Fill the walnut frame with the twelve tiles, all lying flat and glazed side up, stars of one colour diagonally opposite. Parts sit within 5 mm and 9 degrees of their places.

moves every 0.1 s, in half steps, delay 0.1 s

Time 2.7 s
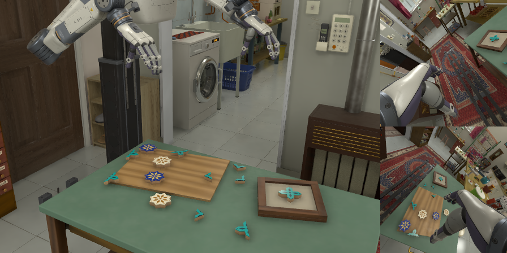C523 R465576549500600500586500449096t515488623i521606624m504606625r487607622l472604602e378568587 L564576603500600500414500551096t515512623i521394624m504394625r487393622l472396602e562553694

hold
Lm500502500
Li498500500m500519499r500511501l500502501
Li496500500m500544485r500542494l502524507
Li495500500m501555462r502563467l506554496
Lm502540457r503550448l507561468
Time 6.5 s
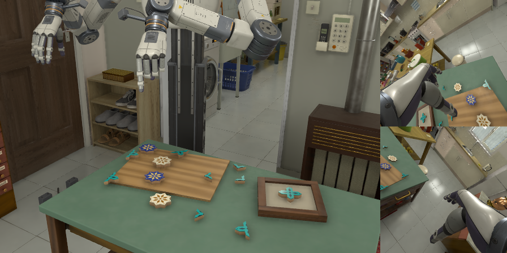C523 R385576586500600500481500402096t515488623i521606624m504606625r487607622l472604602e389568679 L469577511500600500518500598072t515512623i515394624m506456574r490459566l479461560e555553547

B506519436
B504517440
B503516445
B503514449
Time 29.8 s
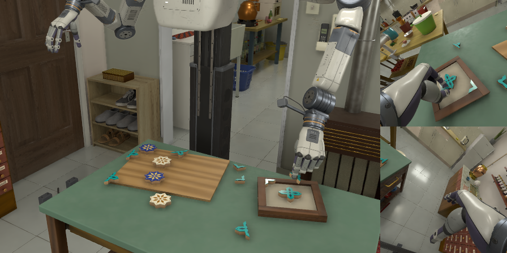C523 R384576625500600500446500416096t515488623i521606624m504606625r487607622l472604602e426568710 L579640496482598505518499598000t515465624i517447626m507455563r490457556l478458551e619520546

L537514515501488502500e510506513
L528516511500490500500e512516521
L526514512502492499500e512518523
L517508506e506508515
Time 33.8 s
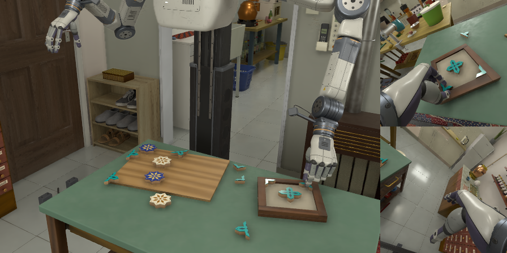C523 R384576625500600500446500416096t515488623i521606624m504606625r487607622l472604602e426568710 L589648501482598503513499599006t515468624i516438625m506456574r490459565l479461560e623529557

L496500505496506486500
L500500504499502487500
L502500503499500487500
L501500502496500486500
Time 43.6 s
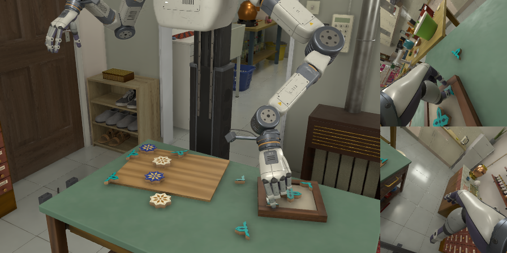C523 R384576625500600500446500416096t515488623i521606624m504606625r487607622l472604602e426568710 L558648474521597491510507599007t515469625i516438626m507456567r490459560l478460555e604558549

Lm500500502r500500502l500500502
Lr500500502
Lm500500502r500500502
Lm500500502r500500502l501500501
L500500500502504503500m500500502
L501500497505510509500m500500502r500501501
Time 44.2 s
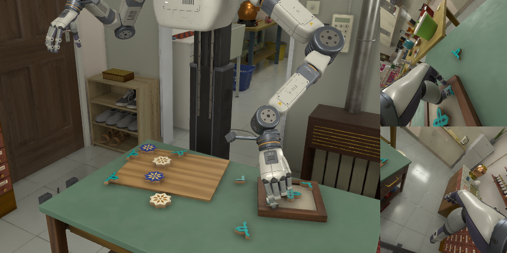C523 R384576625500600500446500416096t515488623i521606624m504606625r487607622l472604602e426568710 L558648474521597491510507599006t515469625i516438626m507456571r490459565l478461559e604558549

L504500495505510513500m500500502
L501500495506506515500
L500500496506502515500
L498498497506500515500
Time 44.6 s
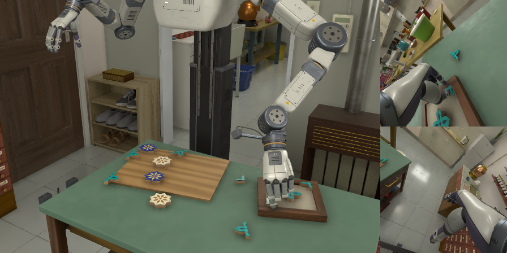C523 R384576625500600500446500416096t515488623i521606624m504606625r487607622l472604602e426568710 L558648473511599495516503599006t515469625i516438626m507457574r490460566l479461559e606555548

L499498498508500514500
L501500497507500512500t500499500
L503498498504500511500
L505498504
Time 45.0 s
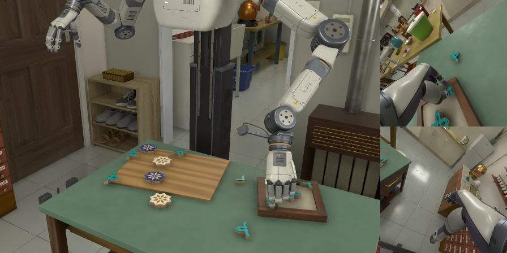C523 R384576625500600500446500416096t515488623i521606624m504606625r487607622l472604602e426568710 L558648473503600499515500599007t514469625i516438626m507457574r490460566l479461559e607553547

L506498506t501499499
hold
hold
hold
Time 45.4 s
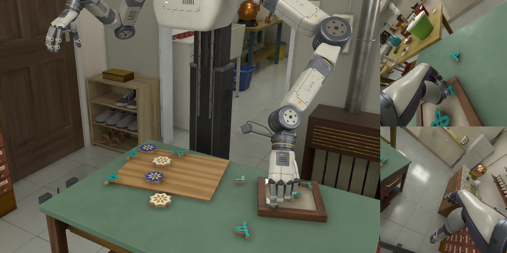C523 R384576625500600500446500416096t515488623i521606624m504606625r487607622l472604602e426568710 L559648473500600500515500599005t515468624i516438626m507457574r490460566l479461559e608551547

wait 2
L500482500t500512500i499489499e505484492
L498466504t500513500i499488499e514468492
L488458523500498500500
L478464550500494500500
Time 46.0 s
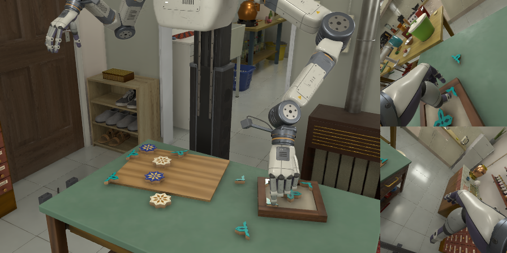C523 R384576625500600500446500416096t515488623i521606624m504606625r487607622l472604602e426568710 L558642475500600500515500599022t515479624i515427625m507457574r490460566l479461559e611546547

L465476574500492500500
L456492591500492500500
L451506599502492499500
L453514597502492499500
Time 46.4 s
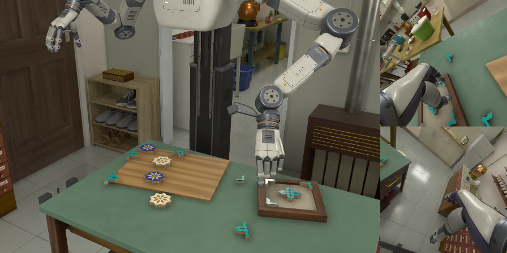C523 R384576625500600500446500416096t515488623i521606624m504606625r487607622l472604602e426568710 L549639494500600500509500600024t515481624i515426625m507457574r490460566l479461559e614547552

L459520587500492500500e493540527
L463526575500494500500
L473530553500496500500
L484530535
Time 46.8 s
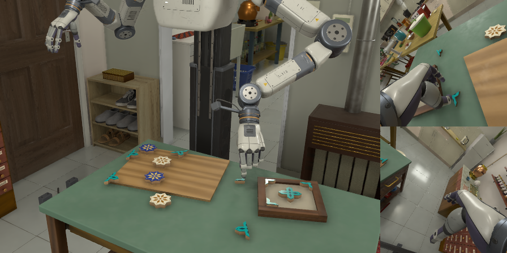C523 R384576625500600500446500416096t515488623i521606624m504606625r487607622l472604602e426568710 L541644509500600500504500600024t515481624i515426625m507457574r490460566l479461559e612554556

L493518516502498499500
hold
hold
L500500500
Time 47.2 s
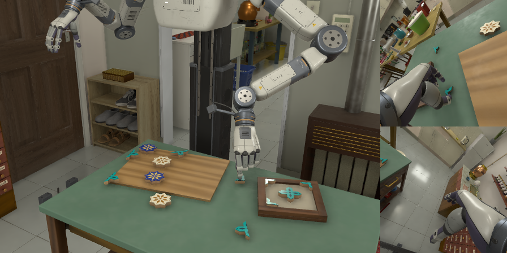C523 R384576625500600500446500416096t515488623i521606624m504606625r487607622l472604602e426568710 L540647512500600500503500600024t515481624i515426625m507457574r490460566l479461559e611559559

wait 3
L500516500t500496500i500504500
L500532500498500501500
L500532500t500496500i500504500
L500522500t500497500i500504500
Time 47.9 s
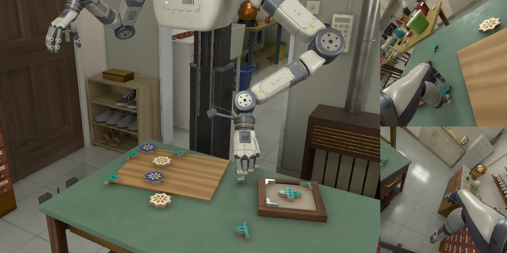C523 R384576625500600500446500416096t515488623i521606624m504606625r487607622l472604602e426568710 L540651512500600500503500600020t515477624i515429625m507457574r490460566l479461559e610561560

L500512500i500504500
Lt500498500i500504500
Lt500497500i500504500
Li500504500
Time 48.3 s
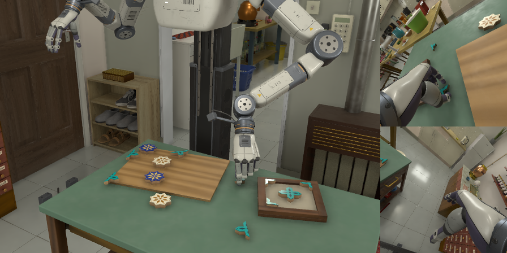C523 R384576625500600500446500416096t515488623i521606624m504606625r487607622l472604602e426568710 L540653512500600500503500600015t515475624i515433625m507457574r490460566l479461559e609563561

Lt499497500i500504500
Lt499497500i500504500
Li501505500
Lt500497500i500505500
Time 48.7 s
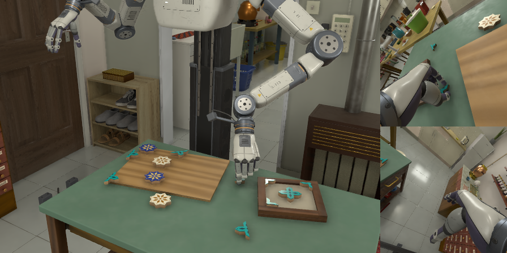C523 R384576625500600500446500416096t515488623i521606624m504606625r487607622l472604602e426568710 L540653512500600500503500600009t515471624i515438625m507457574r490460566l479461559e609563561

Lt500497500i500505500
Lt500497500i500505500
Lt500497500i501505500
Lt500497501i501505500
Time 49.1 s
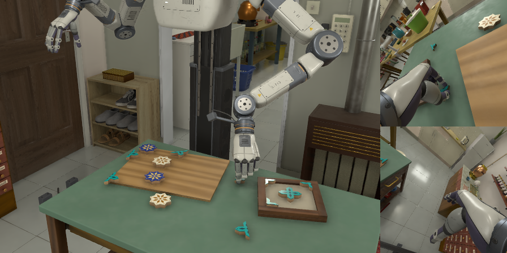C523 R384576625500600500446500416096t515488623i521606624m504606625r487607622l472604602e426568710 L540653512500600500503500600003t515468624i516444626m507457574r490460566l479461559e609563561

Lt500496501i500504500
Lt500498499i500504498
Lt501494498i501508497m500500498r500500498l500500499
Lt502489496i502510496m500500497r500500497l500500497
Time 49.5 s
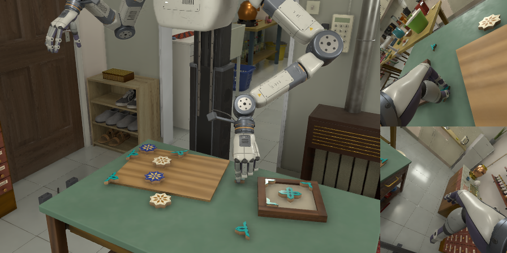C523 R384576625500600500446500416096t515488623i521606624m504606625r487607622l472604602e426568710 L540653512500600500503500600001t515468625i517448626m507457574r490460566l479461559e609563561

Lt502486496m500500497r500500497l501500497
Li501506497m500500497r500500497
Lt502488496i501506497m500500497r500500497l501499498
Li501506497m500500497r500500497l500500498
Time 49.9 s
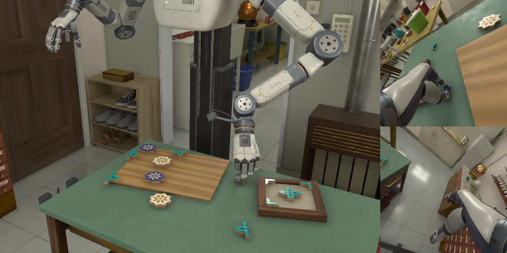C523 R384576625500600500446500416096t515488623i521606624m504606625r487607622l472604602e426568710 L540653512500600500503500600000t515468625i517450625m507456570r490460562l479461556e609563561

hold
L500498500501500502500i501505497m500500497r500499497l500500498
L500484500500500504500
L502466499501500506500i501505497m500500497r500499497l500499498
L511452491501500506500
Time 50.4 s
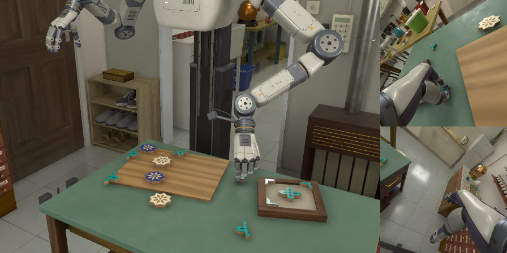C523 R384576625500600500446500416096t515488623i521606624m504606625r487607622l472604602e426568710 L540652512498600500503500600000t515469624i517450625m507456566r490459559l479460553e609562561

L523446480501502509500i501505497m500499498r500499498l500499498
L544452457501502509500e532420467
L564468439501502509500e527414463
L573480427501504509500i501505497m500499499r499498499l500499500
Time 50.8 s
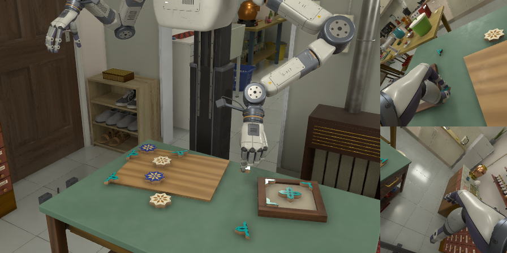C523 R384576625500600500446500416096t515488623i521606624m504606625r487607622l472604602e426568710 L545641507493600500504500600001t515469624i517450625m507456564r490459556l478459551e616549557

L574488428501504509500
L576494427501504506500
L576498425501504506500
L574502426500504507500
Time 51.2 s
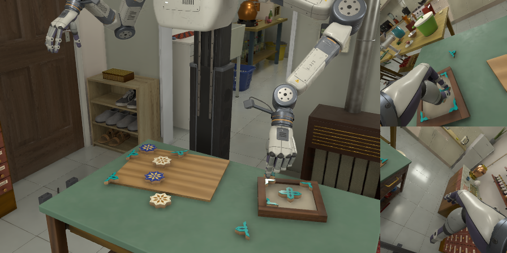C523 R384576625500600500446500416096t515488623i521606624m504606625r487607622l472604602e426568710 L561638491487599502507499600001t515469624i517450625m507455563r489457556l478458551e619535551

L574506428500502507500
L566512438501502509500
L554514447501502509500
L542518457500502504500
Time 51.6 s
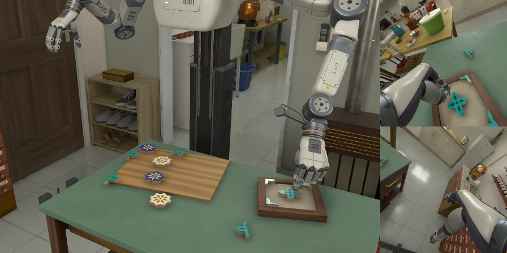C523 R384576625500600500446500416096t515488623i521606624m504606625r487607622l472604602e426568710 L576640477481598503509499600001t515469624i517450625m507455563r489457556l478458551e617532547

L530520468
L516516484
L506508494t503487496i501504497
hold
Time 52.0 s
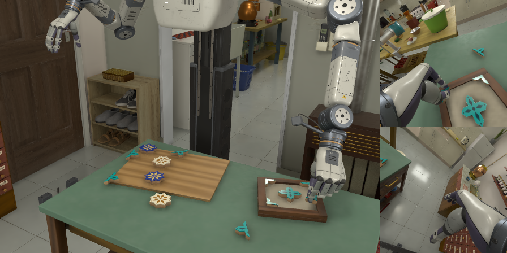C523 R384576625500600500446500416096t515488623i521606624m504606625r487607622l472604602e426568710 L583643470478598503510499599001t515469624i517450625m507455563r489457556l478458551e613534542

hold
Li501509496
hold
hold
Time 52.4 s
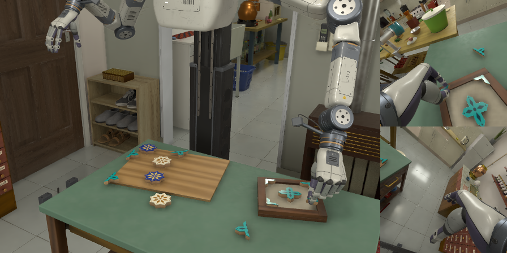C523 R384576625500600500446500416096t515488623i521606624m504606625r487607622l472604602e426568710 L583643469479598503510499599000t516465623i517446625m507455563r489457556l478458551e613534542

L498508501500502500500
L498516501
L499518498497502499500
L501516497
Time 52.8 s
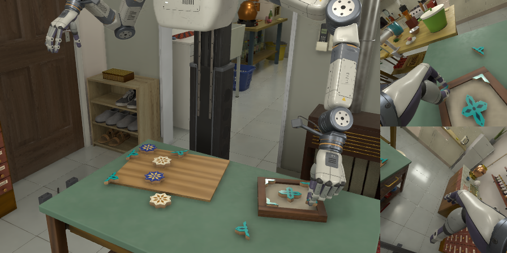C523 R384576625500600500446500416096t515488623i521606624m504606625r487607622l472604602e426568710 L583645470479598503511499599000t516465623i517446625m507455563r489457556l478458551e612535542

L503514498
L502508496
hold
Lt500491498
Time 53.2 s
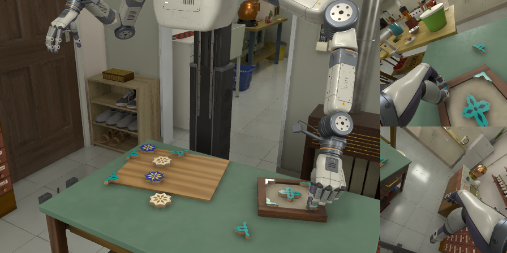C523 R384576625500600500446500416096t515488623i521606624m504606625r487607622l472604602e426568710 L583648469479598502512500599000t516465623i517446625m507455563r489457556l478458551e611538542

hold
hold
hold
Lt500495499i501505499
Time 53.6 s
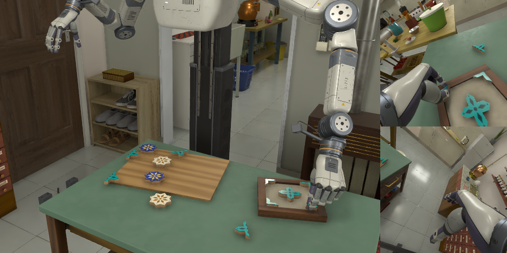C523 R384576625500600500446500416096t515488623i521606624m504606625r487607622l472604602e426568710 L583648469479598502511500599000t516465624i517446625m507455563r489457556l478458551e611539542

Lt500500499i500501500
Lt500502500i500498500
Lt500503500i499497500
Li500497499
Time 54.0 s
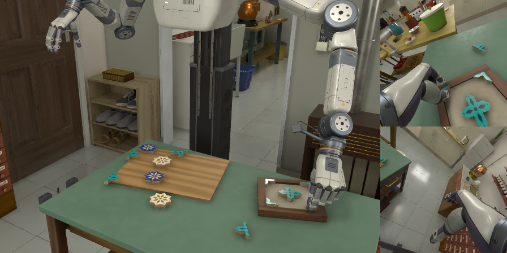C523 R384576625500600500446500416096t515488623i521606624m504606625r487607622l472604602e426568710 L583648469479598502511500599002t516467624i517445626m507455563r489457556l478458551e611538542

hold
Lt500499500i500496500m500501503r500502502l500501502
Lm500502503r500502504l501502502
Lm500501503r500501502
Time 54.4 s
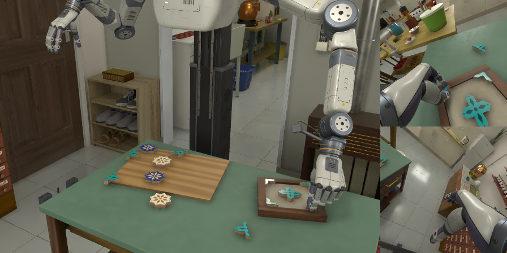C523 R384576625500600500446500416096t515488623i521606624m504606625r487607622l472604602e426568710 L583648469479598502511500599005t516469624i516442625m507455563r489457556l478458551e611539542

Lm500500502r500500501l500500501
Ll500500501
Lr500500501
hold
